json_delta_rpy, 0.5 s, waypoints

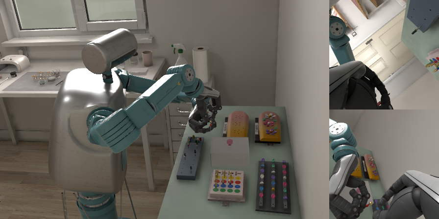R 487 -241 249, 5 2 -100, 88 47 6, 5, tips 15 33 124, 16 61 126, 6 44 74. L 491 -231 189, 46 -88 -11, 89 46 0, 0, tips 18 -39 106, 20 -51 107, 7 -43 65. Base. Camera 282 -1392 879, 4 89 -45, 99 -9 -9

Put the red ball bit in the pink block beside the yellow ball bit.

{"right": {"position": {"x": 1.2, "y": 14.2, "z": -1.9}, "rotation": {"roll": 0.2, "pitch": -0.1, "yaw": 0.0}, "thumb": {"thumb_x": 0.1, "thumb_y": -0.1, "thumb_z": 0.2}, "index": {"index_x": -0.2, "index_y": 0.1, "index_z": 0.2}, "middle": {"middle_x": 0.0, "middle_y": 0.0, "middle_z": 0.1}}, "left": {"position": {"x": -0.4, "y": -0.9, "z": 0.1}, "thumb": {"thumb_x": 0.8, "thumb_y": -3.1, "thumb_z": -1.7}, "index": {"index_x": 0.4, "index_y": 2.9, "index_z": -1.5}, "middle": {"middle_x": 0.0, "middle_y": 0.0, "middle_z": -0.1}}, "base": {"forward": -0.1, "left": 0.3, "turn_left": 0.0}}
